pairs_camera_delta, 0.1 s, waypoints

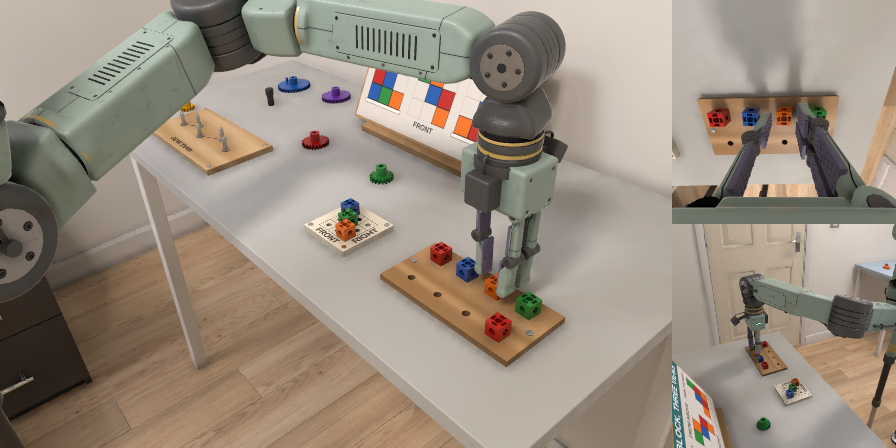R 188 50 675, 8 83 55, 58 41 -70, 31. Camera 475, -8 -83 -55

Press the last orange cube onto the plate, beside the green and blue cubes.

position x=+1 y=+4 z=+2 rotation rx=+0.0 ry=+0.0 rz=-0.1
